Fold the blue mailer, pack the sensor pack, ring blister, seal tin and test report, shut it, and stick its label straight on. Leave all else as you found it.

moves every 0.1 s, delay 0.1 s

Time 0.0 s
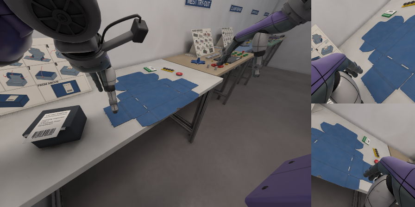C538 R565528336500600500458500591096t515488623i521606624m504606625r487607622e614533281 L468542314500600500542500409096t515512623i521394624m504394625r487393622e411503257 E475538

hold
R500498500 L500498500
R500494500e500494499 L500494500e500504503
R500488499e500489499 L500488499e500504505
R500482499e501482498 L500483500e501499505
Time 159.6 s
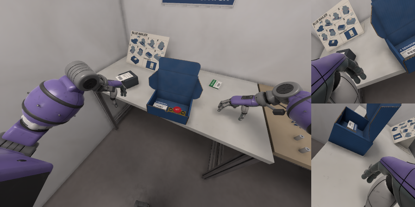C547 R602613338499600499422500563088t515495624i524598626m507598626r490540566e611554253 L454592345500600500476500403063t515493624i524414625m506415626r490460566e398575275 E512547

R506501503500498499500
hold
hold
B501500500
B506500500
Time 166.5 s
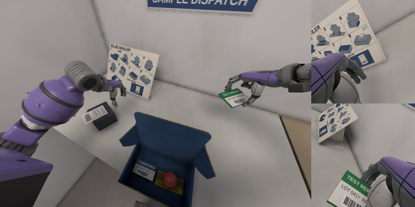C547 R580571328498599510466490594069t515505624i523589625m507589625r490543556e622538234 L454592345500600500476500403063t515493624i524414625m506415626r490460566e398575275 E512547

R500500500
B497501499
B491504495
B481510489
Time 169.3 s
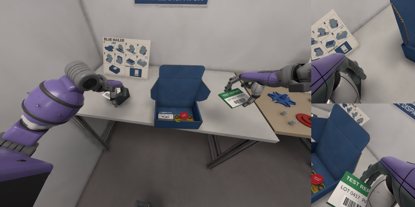C547 R580571327498600510466490593069t514504624i524588626m506589625r490543556e622538234 L454592345500600500476500403063t515493624i524414625m506415626r490460566e398575275 E512547

R496508497500502500500
R493518494501505500500t502517499i499492499
R489529491501509501500
R487535489502511501500
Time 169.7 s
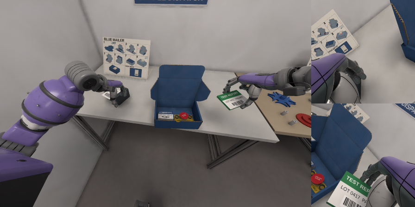C547 R579574326498599510469490594069t515504624i524588626m506589625r490543556e622538233 L454592345500600500476500403063t515493624i524414625m506415626r490460566e398575275 E512547

R485539488502512501500
R484538488502511501500
R486531490501509501500
R490523492501507501500
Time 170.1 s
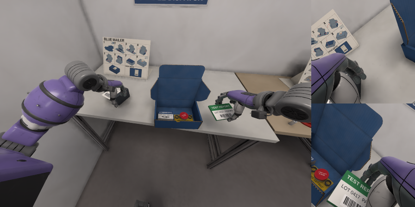C547 R573589322498599513485487598069t516505624i524589625m506589625r490543556e621543230 L454592345500600500476500403063t515493624i524414625m506415626r490460566e398575275 E512547

R495513496
hold
hold
hold
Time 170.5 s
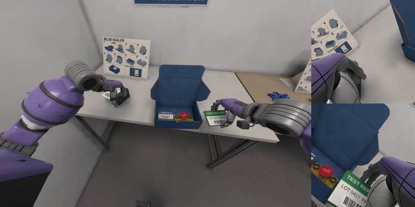C547 R570596320498599514491486599069t516505624i524589625m506589625r490543556e621546230 L454592345500600500476500403063t515493624i524414625m506415626r490460566e398575275 E512547

R488501505499501499500t500517500m500492499
R474502510498502499500
R459503516497503500500e483519544
R452504519496504500500e477520551
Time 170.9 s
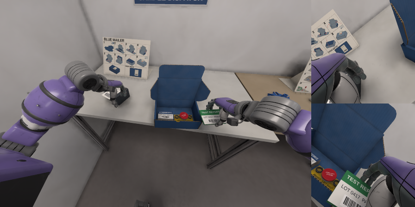C547 R564596323499599512493488599069t515504624i524588625m506589625r490543556e619549236 L454592345500600500476500403063t515493624i524414625m506415626r490460566e398575275 E512547

R448505521496504500500e469520555
R448505520496504500500e465519552
R448504520497504500500e460516550
R447505520496503500500e457513547
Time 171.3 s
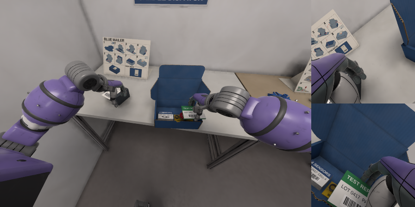C547 R543599331499600506499494600069t515504624i524588625m506589625r490543556e607557257 L454592345500600500476500403063t515493624i524414625m506415626r490460566e398575275 E512547

R450503520497503499500e456508541
R452505518497503499500e455507536
R463507515498503500500e464506525
R474512513498502500500
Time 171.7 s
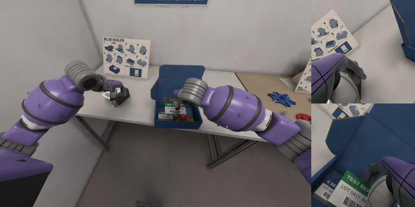C547 R522601339500600501503499600069t515504624i524588625m506589625r490543556e590562275 L454592345500600500476500403063t515493624i524414625m506415626r490460566e398575275 E512547

R487520511
R494529509
R499532506
R500531503
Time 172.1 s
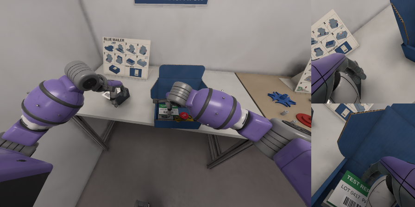C547 R517610343500600499505501600069t515504624i524588625m506589625r490543556e581565278 L454592345500600500476500403063t515493624i524414625m506415626r490460566e398575275 E512547

R501525501
R500519500t500513500i500494501m500494500
R500510500t500504500i500498500m500498500
Rt500499500i500501500m500501500
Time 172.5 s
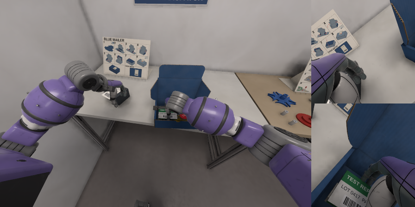C547 R517619343500600500505500600070t515504624i524589625m506589625r490543556e579570276 L454592345500600500476500403063t515493624i524414625m506415626r490460566e398575275 E512547

Rt500499500m500501500
Rt500499500i500502500m500502500
Rt500498500i500502500m500502500
Rt500495500i500506500m500505500r500499502
Rt500495500i500506500m500506500r500499505
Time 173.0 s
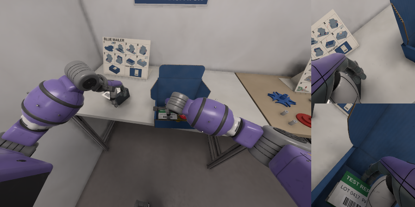C547 R517620344500600500505500600074t515502624i524591625m506591625r490543556e579570276 L454592345500600500476500403063t515493624i524414625m506415626r490460566e398575275 E512547

Rr500497506
Rr500498506
Rr500499505
hold
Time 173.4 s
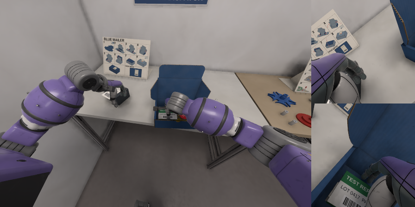C547 R517620344500600500505500600085t515497624i524597625m506597625r490540562e579570276 L454592345500600500476500403063t515493624i524414625m506415626r490460566e398575275 E512547

Rr500500502
hold
Rr500500501
R500498500 L501500500500500499500t500497500i500503500m500503500
R500486499e503491503 L508499497500499495500t500492500i500508500m500509500
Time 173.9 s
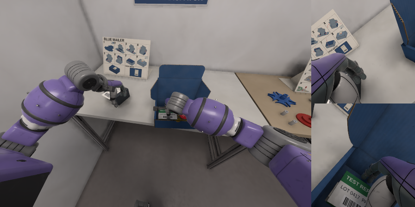C547 R517619344500600500505500600085t515497624i524597625m506597625r490540566e579570276 L454592345500600500476500403063t515493624i524415625m506415626r490460566e398575275 E512547

R500472497e506486505 L516499494499498491500t500488500i500512500m500512500
R502462496500500501500e508483506 L522498491499498487500t500489500i500512500m500513500
R504461494t500503500i500497500m500497500 L524499490499498485500t500490500i500512500m500513500
R513463494500498505500t500505500i500494500m500495500 L525498491500498485500t500490500i500505500m500506500
